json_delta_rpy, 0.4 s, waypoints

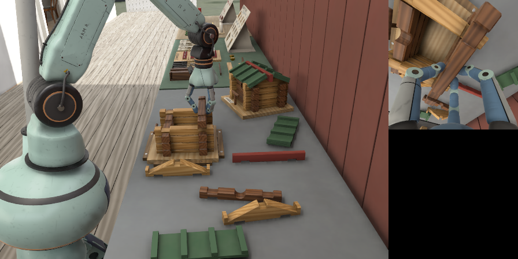R 433 77 138, -2 0 -100, 91 -42 -2, 25, tips 0 -26 147, 12 11 144, -15 11 144. Base. Camera -27 -947 604, 34 83 -43, 92 -40 -5

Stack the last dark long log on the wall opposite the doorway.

{"arm": {"position": {"x": -0.4, "y": 2.1, "z": -2.0}, "rotation": {"roll": 0.5, "pitch": 0.1, "yaw": 0.0}, "grip": 0.07, "thumb": {"thumb_x": 0.0, "thumb_y": 8.9, "thumb_z": -3.6}, "index": {"index_x": -3.6, "index_y": -6.7, "index_z": -2.8}, "middle": {"middle_x": 2.4, "middle_y": -3.8, "middle_z": -1.6}}, "base": {"forward": 0.1, "left": 0.1, "turn_left": 0.0}}
